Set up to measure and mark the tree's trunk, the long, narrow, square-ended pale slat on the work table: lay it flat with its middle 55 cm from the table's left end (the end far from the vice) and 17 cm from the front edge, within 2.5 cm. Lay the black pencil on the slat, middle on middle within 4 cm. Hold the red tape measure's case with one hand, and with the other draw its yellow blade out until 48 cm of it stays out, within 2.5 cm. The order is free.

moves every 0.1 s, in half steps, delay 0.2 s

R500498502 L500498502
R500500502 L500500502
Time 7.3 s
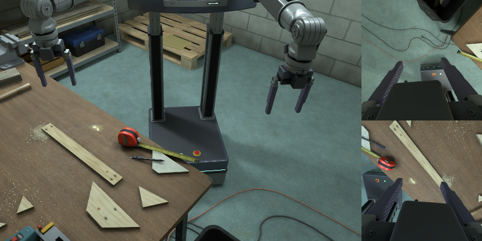C540 R403638452500600500400500490080e414576475 L576638421500600500400500490080e574576446

R500506502e500508500 L500506502e500508500
R500516502e500518500 L500516502e500518500
R502526500e500528500 L500526500e500528500
R502536500e500538500 L502536500e500538500
R502544502e500544500 L502544502e500544500
R500550502e500548502 L502550502e500548502
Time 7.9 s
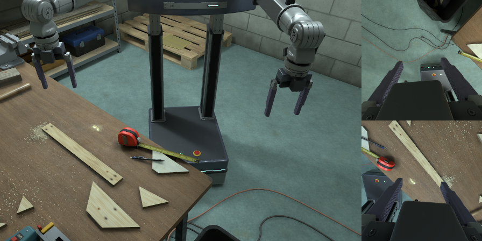C540 R403642452500600500400500490080e414581474 L576642421500600500400500490080e574581446

R500558502e500548500 L500558502e500548500
R500556502e500548500 L500558502e500548500
R500558502e500548500 L500558502e500548500
R500560502e500548500 L500560502e500548500
R500558500e500546500 L500558500e500546500
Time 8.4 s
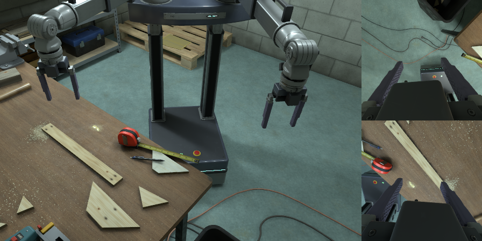C540 R403655452500600500400500490080e414593475 L576655421500600500400500490080e574593446

R500558500e500546500 L500558500e500546500
R500558502e500548500 L500558502e500548500
R502558502e500548502 L500558502e500548500
R502558502e500548500 L500558502e500548500
R500558502e500548500 L502558500e500548500
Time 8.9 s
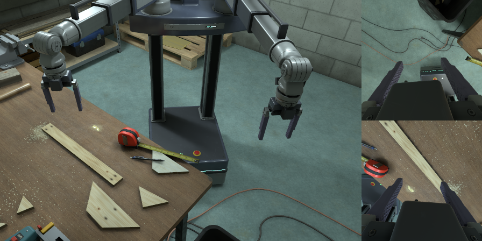C540 R403667452500600500400500490080e414606475 L576667421500600500400500490080e574606446

R500558502e500546500 L502558502e500546500
R500558502e500548500 L500558502e500548500
R500556500e500546500 L500556502e500546500
R500558500e500548500 L500558500e500548500
R500558502e500548500 L500558502e500548500
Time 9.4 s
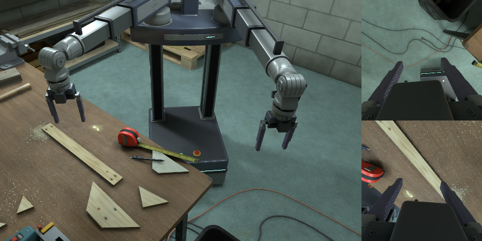C540 R403679452500600500400500490080e414616475 L576679421500600500400500490080e574616446

R502558502e500548502 L500558502e500548500
R500556502e500546500 L500556502e500546500
R500556500e500546500 L502558500e500546500
R500560500e500548500 L502560500e500548500
R502558502e500546500 L500558502e500546500
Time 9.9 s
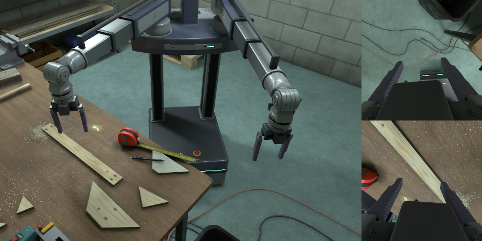C540 R403692452500600500400500490080e414631475 L576692421500600500400500490080e574631446

R502556502e500546502 L500556502e500546502
R500550502e500546500 L500550502e500546500
R500540500e500544500 L500542500e500544500
R500528500e500530500 L500528500e500530500
R500512502e500514500 L500512502e500514500
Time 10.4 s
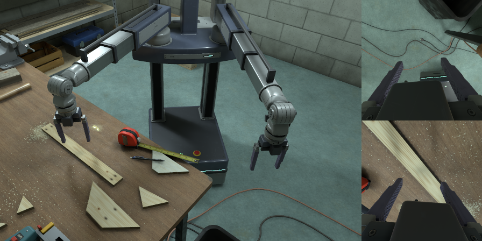C540 R403705452500600500400500490080e414643475 L576705421500600500400500490080e574643446

hold
hold
hold
hold
R500498500500494500488
R500498500500486500500
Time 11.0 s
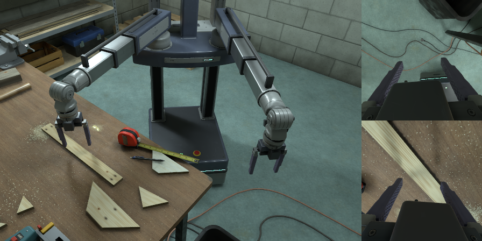C540 R403708452500600500400500490080e414645475 L576708421500600500400500490080e574645446

R500498500500476500500
R500498502500470500500
R500498502500464500500
R498498500500462500500
R498498500500460500500
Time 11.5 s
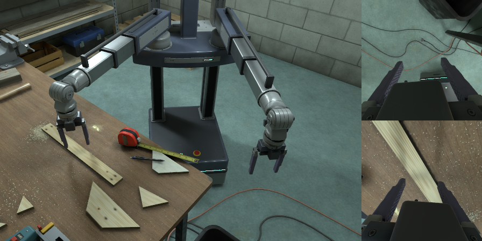C540 R403708452500600500404500473068e414645474 L576708421500600500400500490080e574645446

R498498500500458500500
R500498502498458500500
R500498500498460500500
R500498500500462500500
R498498500500466500500
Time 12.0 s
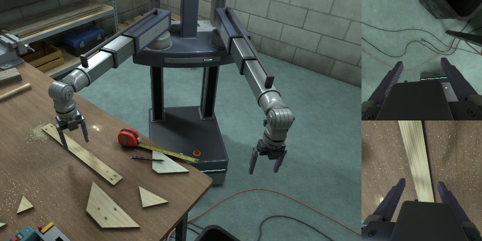C540 R403708452500600500422500438068e414645475 L576708421500600500400500490080e574645446

R500498502500474500500
R500498502500482500500
R500498500500490500500
R500498500500496500500
hold
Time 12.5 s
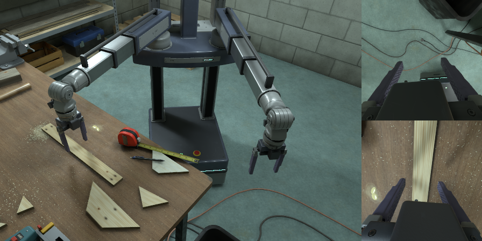C540 R402708452500600500436500423068e414645474 L576708421500600500400500490080e574645446

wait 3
R500498502
hold
hold
R502502502 L500502500
R502516502e502518502 L500516500e500518500
R500532502e502534502 L500534500e500534500
R500544500e500544500 L502546502e500544500
R500546500e500548500 L502546502e500548500
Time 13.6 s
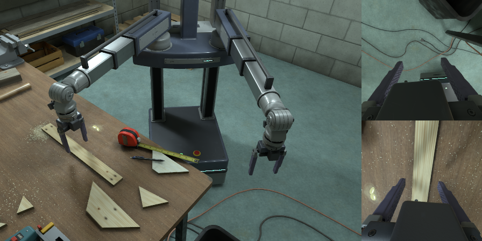C540 R403711452500600500436500423068e414648474 L576711421500600500400500490080e574648446

R500534502e500538500 L500536502e500538500
R500516502e500518502 L500516500e500518500
hold
hold
hold
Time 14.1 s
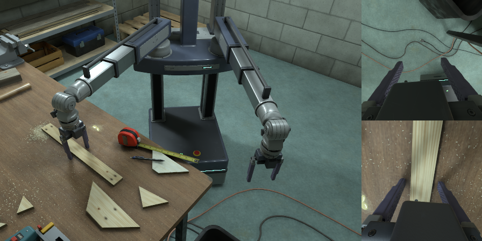C540 R403719452500600500436500423068e414656474 L576719421500600500400500490080e574656446

L500498502
hold
R500498502500500500470
hold
hold
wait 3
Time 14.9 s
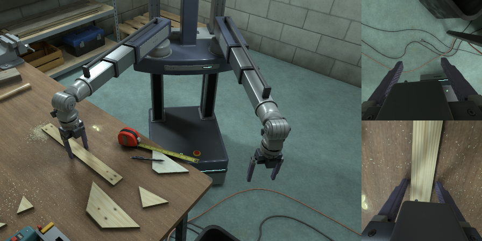C540 R403718452500600500436500423049e414656475 L576718421500600500400500490080e574656446

hold
hold
R502498500500500500493
R502498500500500500504
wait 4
R500494502 L500494502
R500482502e500486502 L500482502e500486500
R500468502e500472502 L500468500e500472500
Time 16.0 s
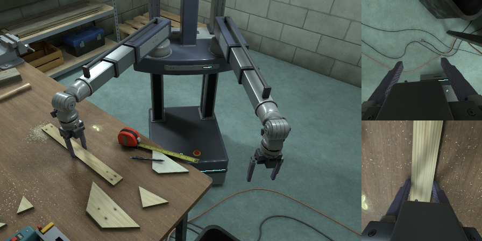C540 R403718452500600500436500423043e414656474 L576718421500600500400500490080e574656446

R500462500e500464500 L502462500e500464500
R500468500e500472500 L502468502e500472500
L500484502
R500494502
hold
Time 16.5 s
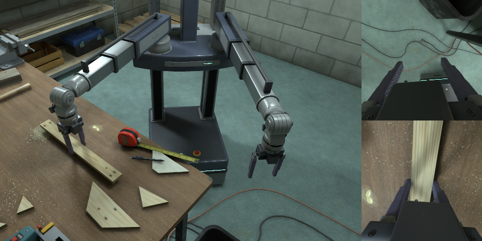C540 R403712452500600500436500423043e414649474 L576712421500600500400500490080e574649446

hold
hold
R499496516
R498496533
R496496556
R495496568
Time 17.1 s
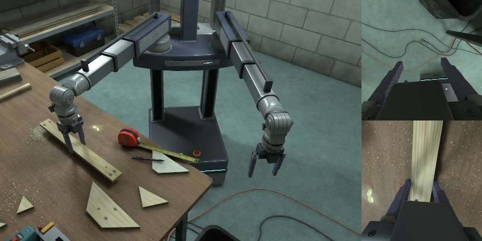C540 R402712453500600500436500423043e414649475 L576712421500600500400500490080e574649446

R494496576
R492496577
R494496562
R497496545
R499498525
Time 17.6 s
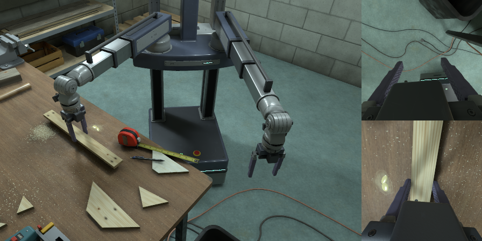C540 R401712471500600500436500423043e413649494 L576712421500600500400500490080e574649446

hold
hold
hold
R500502502 L502502502
R500514502e502518502 L502516502e500518500
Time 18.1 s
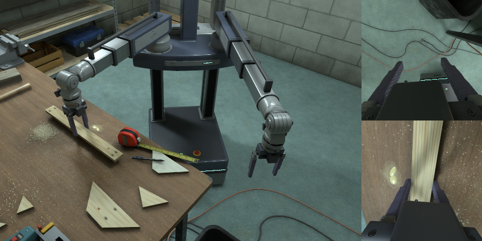C540 R400712475500600500436500423043e413649497 L576712421500600500400500490080e574649446

R500528500e502532502 L500528500e500532500
R502534500e502536500 L500534500e500536500
R502524500e502526502 L500524500e500526500
hold
R500498502
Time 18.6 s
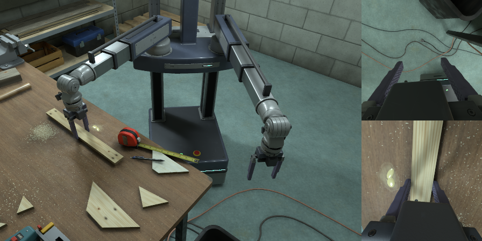C540 R400717475500600500436500423043e413654497 L576717421500600500400500490080e574654446

hold
L500498502
hold
R500498500500500500512
hold
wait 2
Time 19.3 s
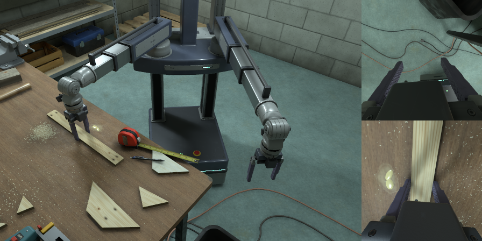C540 R400718475500600500436500423043e413655496 L576718421500600500400500490080e574655446

hold
hold
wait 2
R500494502 L500494500
R500482502e502484502 L500482500e500484500
R500464502e502468502 L500464500e500468500
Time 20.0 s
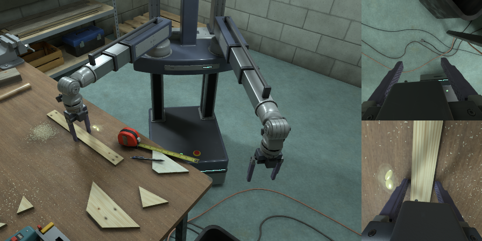C540 R400718475500600500436500423055e413655497 L576718421500600500400500490080e574655446

R502450500e502456502 L502452502e500456500
R502448500e502452502 L502450502e500452500
R500458500e502460502 L502458502e500460500
R500476502e500478502 L500476500e500478500
hold
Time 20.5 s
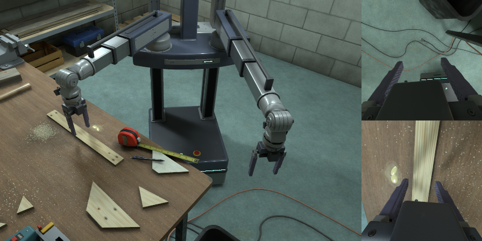C540 R400708475500600500436500423055e413645496 L576708421500600500400500490080e574645446

hold
L500500502
hold
hold
R510498486498498500475
R521498470498494498500
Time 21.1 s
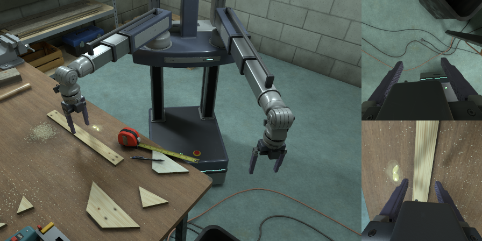C540 R400707475500600500436500423055e413645497 L576707421500600500400500490080e574645446

R535498450500492498500
R548498440499490496500
R562498429499486496500
R572498427497484494500
R582498429497484494500
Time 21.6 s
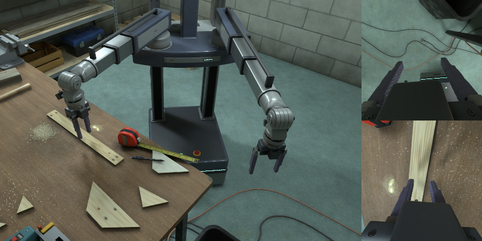C540 R410707463502600499443501418030e420645486 L576707421500600500400500490080e574645446

R588498436497484494500
R595496443497482494500
R598496451497482494500
R601496462497482494500
R605496472497484494500
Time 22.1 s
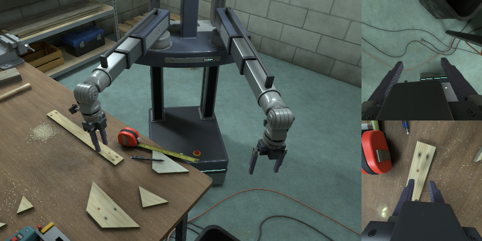C540 R432707447507600498456501410030e435645472 L576707421500600500400500490080e574645446

R606496482497484493500
R608496487497484493500
R601496497497484494500
R592496503497486496500
R573496506497490496500
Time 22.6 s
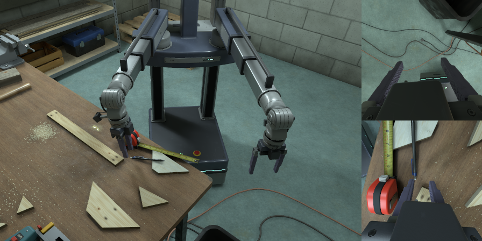C540 R456707441512599497468501405030e451645468 L576707421500600500400500490080e574645446

R552496504497494496500
R525496503
R509496502
hold
hold
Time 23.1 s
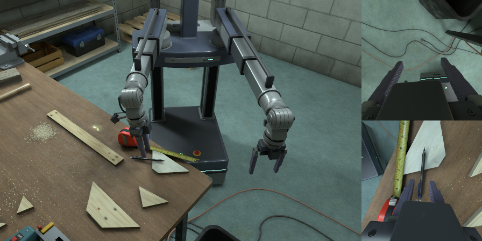C540 R470707442514599496474500403030e463645470 L576707421500600500400500490080e574645446

hold
R500502500 L500502500
R500516500e500518500 L500516500e500518500
R500532500e500534500 L500532500e500534500
R498544502e500544500 L500544502e500544502
R500542502e500544500 L500542502e500544502
R500530502e500534500 L500530502e500534500
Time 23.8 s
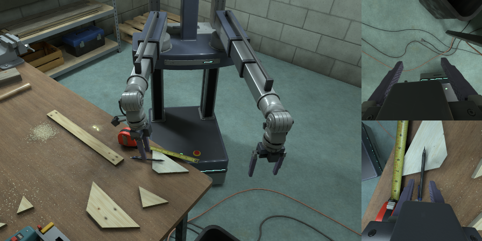C540 R470713442514599496474500403030e463650470 L576713421500600500400500490080e574650446

R500512500e500516500 Le500516500
hold
L500496500
R500498502
hold
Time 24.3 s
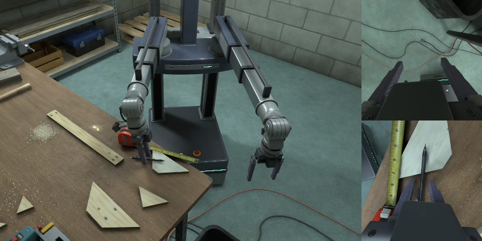C540 R470717442514599496474500403030e463655470 L577717421500600500400500490080e574655446

R500498502500500500476
hold
hold
hold
hold
hold
